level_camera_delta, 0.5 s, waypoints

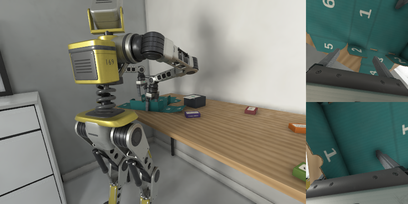R -30 310 1038, -15 99 9, 52 0 85, 109. L -104 245 1243, 1 100 0, -45 0 -89, 100. Base. Camera 326, -2 25 97, 100 6 0

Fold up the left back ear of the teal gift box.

R501510498496500502501 L500515501499500501500 B500500500
